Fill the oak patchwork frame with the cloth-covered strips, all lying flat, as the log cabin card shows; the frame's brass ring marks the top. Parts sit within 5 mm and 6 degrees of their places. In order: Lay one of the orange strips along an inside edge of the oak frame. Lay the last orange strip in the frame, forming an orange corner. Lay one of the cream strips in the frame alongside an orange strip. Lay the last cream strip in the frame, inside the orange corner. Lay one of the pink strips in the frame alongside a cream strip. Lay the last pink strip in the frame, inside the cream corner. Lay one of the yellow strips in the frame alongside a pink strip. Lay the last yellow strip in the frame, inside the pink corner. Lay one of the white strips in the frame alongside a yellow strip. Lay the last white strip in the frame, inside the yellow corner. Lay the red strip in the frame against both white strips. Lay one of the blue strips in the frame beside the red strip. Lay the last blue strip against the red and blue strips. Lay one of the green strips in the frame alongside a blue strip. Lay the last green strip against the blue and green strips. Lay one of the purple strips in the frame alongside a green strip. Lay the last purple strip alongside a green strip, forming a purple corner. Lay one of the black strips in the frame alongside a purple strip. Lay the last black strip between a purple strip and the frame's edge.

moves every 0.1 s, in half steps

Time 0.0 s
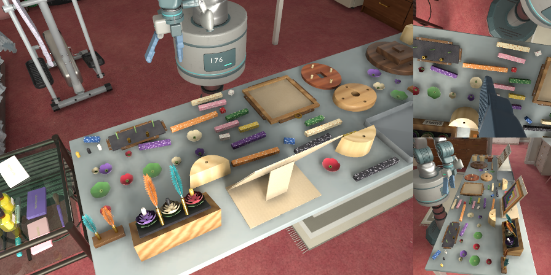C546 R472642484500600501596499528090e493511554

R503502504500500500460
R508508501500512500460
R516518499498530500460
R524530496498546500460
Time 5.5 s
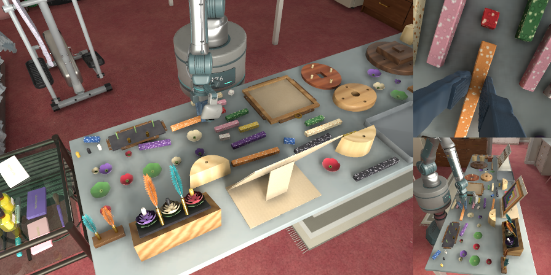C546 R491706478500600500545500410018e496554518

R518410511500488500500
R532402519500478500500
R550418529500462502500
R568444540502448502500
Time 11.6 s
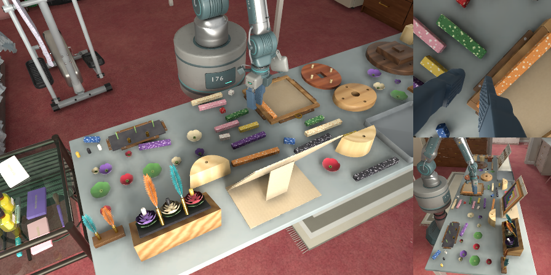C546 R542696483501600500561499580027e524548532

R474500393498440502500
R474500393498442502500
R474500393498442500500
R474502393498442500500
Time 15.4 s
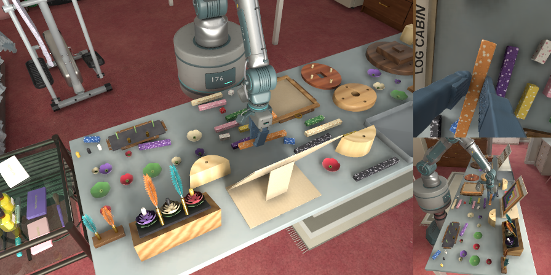C546 R536698439500600499465501594018e521565509

R572476591502496500500
R572490593502496500500
R572498593502496500500
R574502594502496500500
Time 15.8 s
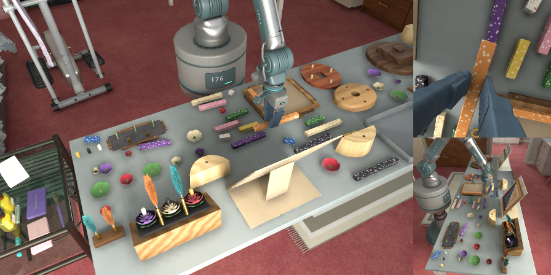C546 R552695460499600499462500593018e528557520

R574502594502496500500
R574506594502496498500
R572512593502496498500
R569520589502496500500
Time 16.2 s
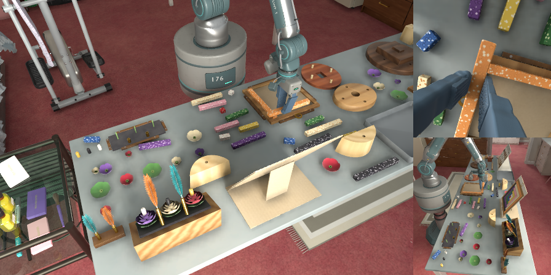C546 R566696479500600499459501591018e536554529

R564526582502496500500
R548524564
R534516543
R516508523
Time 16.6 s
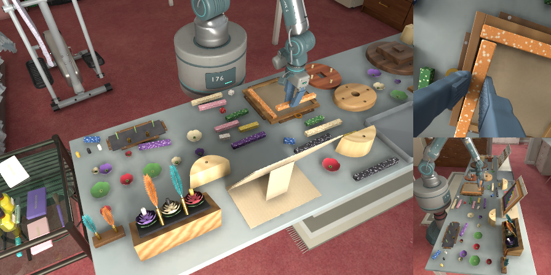C546 R575700491500600500458500591018e543555533

hold
R503502504500498500500
hold
R502504502
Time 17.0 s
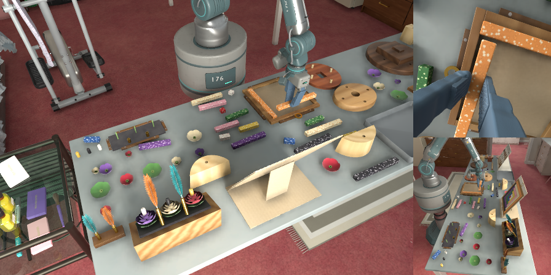C546 R575701491500600500457500590018e544555533

R502512500
R504522499
R504528499
R502526502
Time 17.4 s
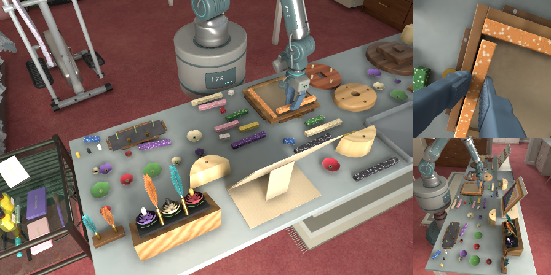C546 R576704491500600500457500590018e546557531

R494516499
R487506496
R487504498
R496506501
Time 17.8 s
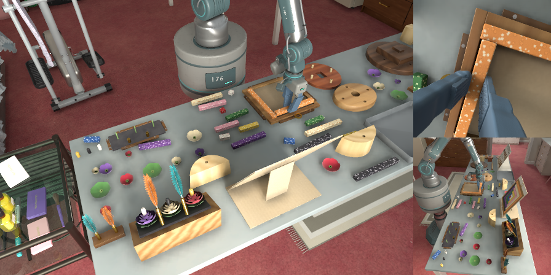C546 R574706490500600500457500590018e545558529

R500512502
R502514500
R504510497
R504504497
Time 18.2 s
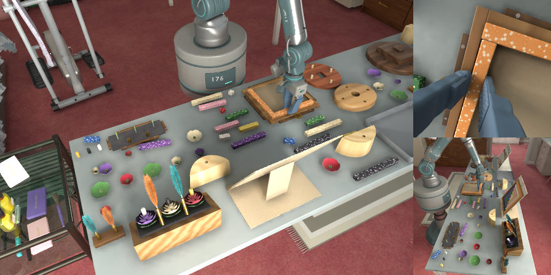C546 R574708489500600500457500590018e546560528

hold
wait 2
R502502502500498500510
R502502500500498500506
hold
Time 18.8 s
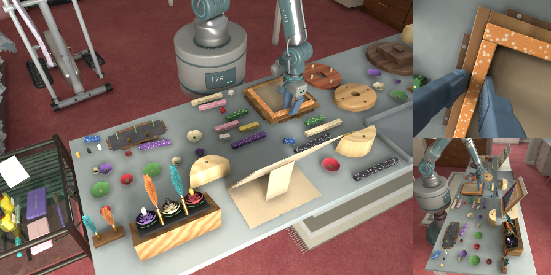C546 R574708489500600501457499590028e546560528

R502502502498500500500
hold
R501500504
R501490506
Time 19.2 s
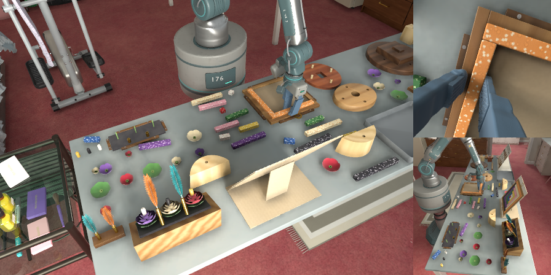C546 R574708489500600500457500590024e546560528

R501474506
R513458494500502500503
R535452471
R559456446500502500500
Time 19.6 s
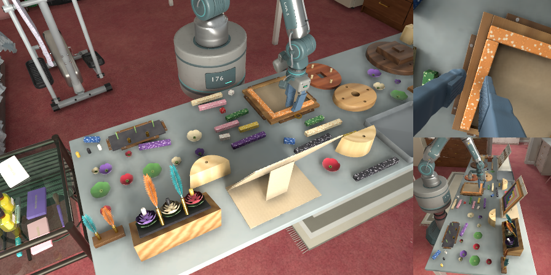C546 R577701486500600500458500591027e544557531

R573468434500502500500
R578486429500504500500
R578506429
R568516441
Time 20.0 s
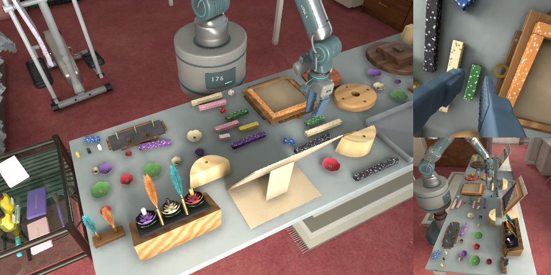C546 R591696474500600501459500591027e550564526

R549516458498502500500
R528510477
R513504492
hold
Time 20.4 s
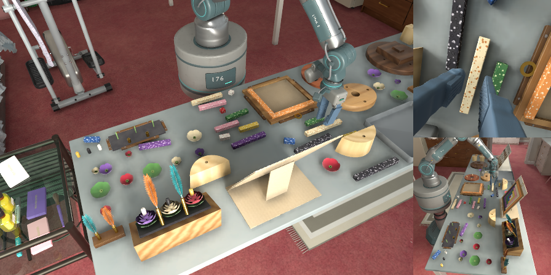C546 R600699465499600500460499592027e554571522

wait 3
R500502502
hold
R500502502
R500502502
hold
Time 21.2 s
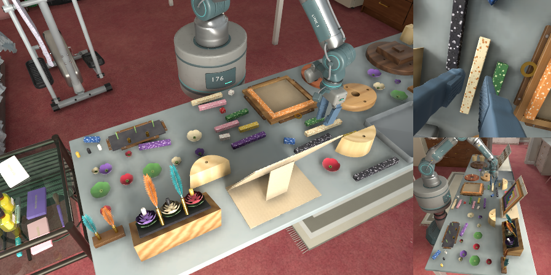C546 R599699465500600500460500592027e554570522

hold
R518516509500498500500
R535530516
R533542516500498500500
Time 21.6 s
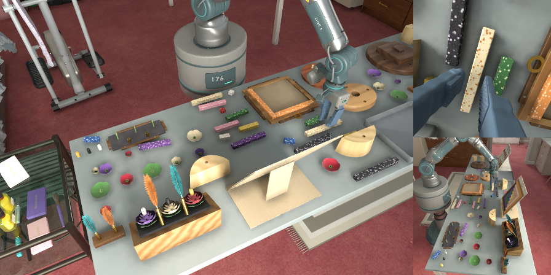C546 R604703467500600500460500591027e557573522

R520542511
R509536504
R503528504500500500485
R500516502
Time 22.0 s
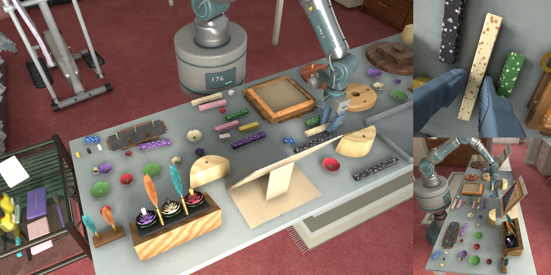C546 R605710467500600500459500591019e560578520

hold
hold
R499498504
R495474507500504500500
R488446514500512500500
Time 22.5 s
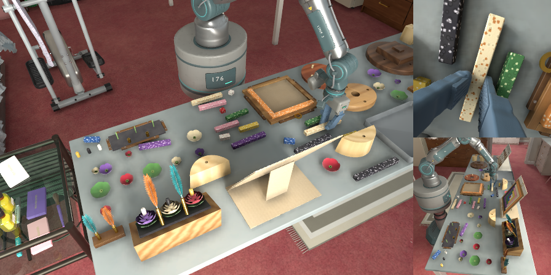C546 R605708468500600500460500592018e559577521

R466438537500534500500
R444450559500554500500
R433466567500564500500
R431476570500566500500
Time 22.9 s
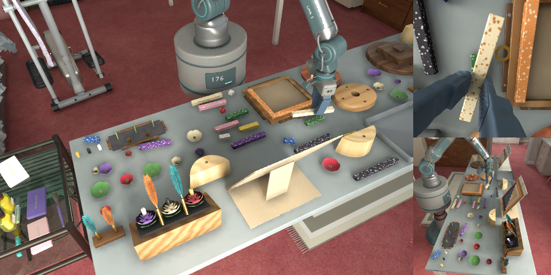C546 R595697477501600499493501600018e551562529

R431490570502566502500
R431498570502566502500
R431502568502566502500
R431502570500566500500
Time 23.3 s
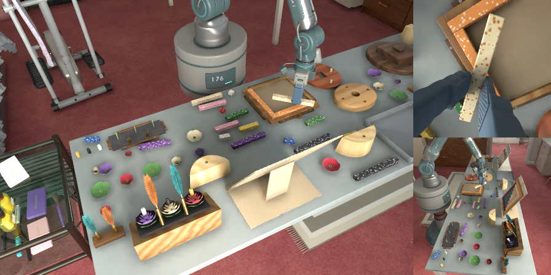C546 R580696491500600500540500592018e544553536

R431508570500568500500
R433514569502566502500
R437520564502562502500
R442522559500556500500
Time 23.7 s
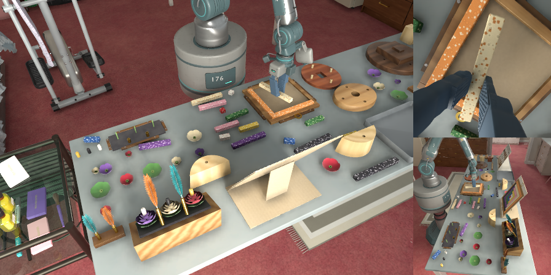C546 R565698504500600500578500563018e538548540

R456520547500544500500
R471514532500528502500
R489506516500514502500
hold
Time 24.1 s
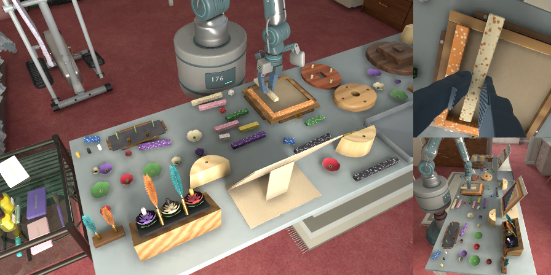C546 R558701511500600500590500544018e537547541

hold
R502502502
hold
hold
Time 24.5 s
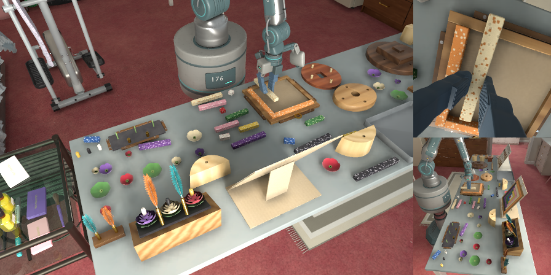C546 R558701511500600500590500543018e537547541

R515514471
R528528444500502500500
R526538451
R514536477
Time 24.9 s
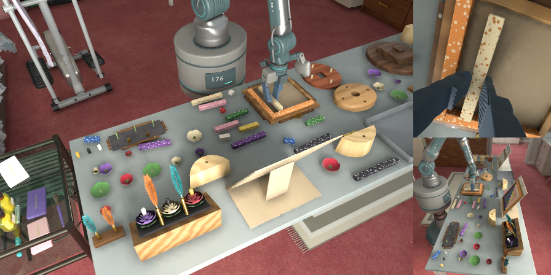C546 R562706502500600501591500542018e540553534

R506524497
R502512502498500500510
R502504502498500500505
hold
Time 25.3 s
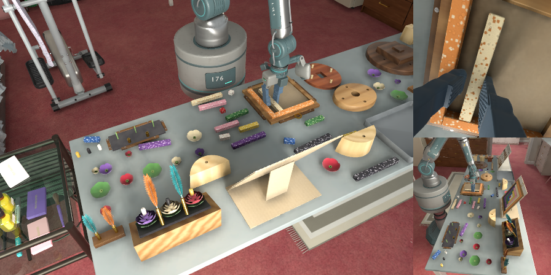C546 R562708501500600500591500542024e542555532

hold
hold
hold
R503496506
R500490512
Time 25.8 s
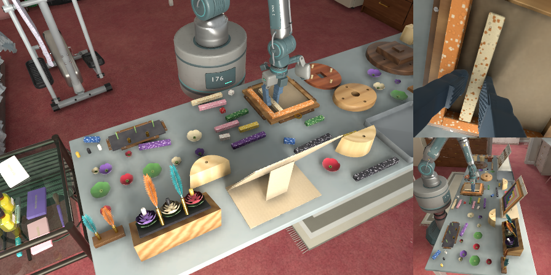C546 R562708502500600500591500542023e542555532

R493488518
R481492510
R471498495
R474500489
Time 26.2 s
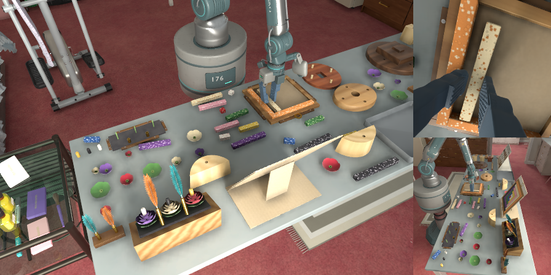C546 R559706503500600500591500543023e539553533

R480502493
R490502500
R496502501
hold
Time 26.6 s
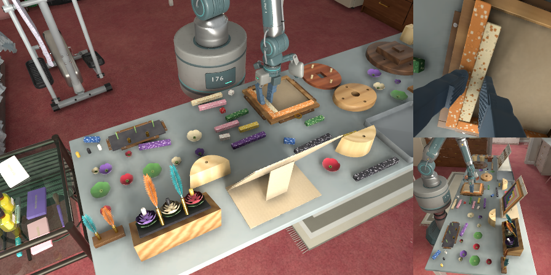C546 R556706501500600500591500542023e537552532

hold
R505502503
R509498506
R509484506
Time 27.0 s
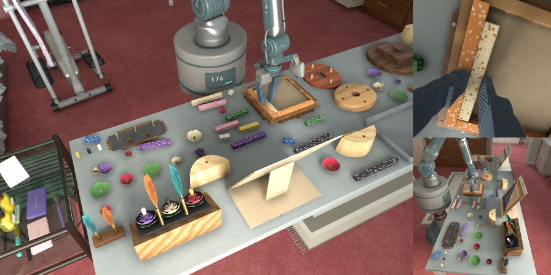C546 R557706502500600500591500542023e538552533

R503470506500498502504
R473462499500482502500
R444464494500464500500
R419470488500450500500
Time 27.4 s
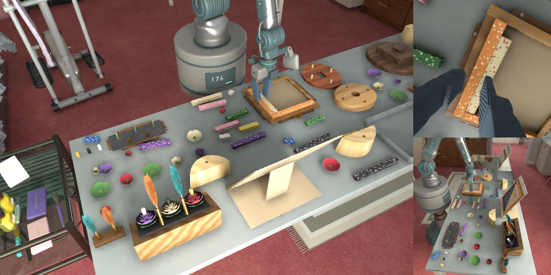C546 R549698500501600500582499557027e531547537

R408480486498442502500
R402490487498438502500
R402496487498438502500
R402498485498438502500
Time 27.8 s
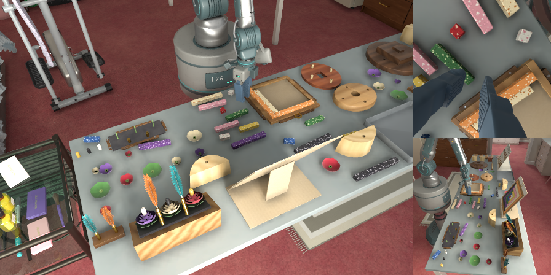C546 R529696497501600500549499587027e518544537

R400498488499438504500
R400500488499438504500
R400500486499438504500
R402500485499440504500
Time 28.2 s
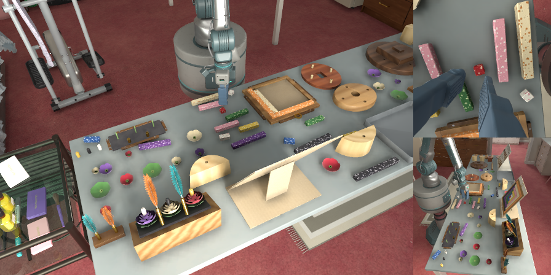C546 R508695493501600500506500600027e507543536

R402498485499440504500
R410498488499444504500
R421500488501452504500
R442500492501464504500
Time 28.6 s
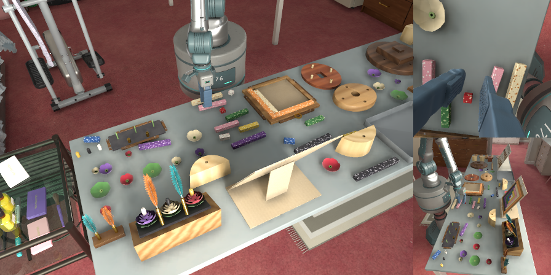C546 R490695490501600500468500595027e497543535

R460500495498476502500
R482500499498488502500
hold
hold
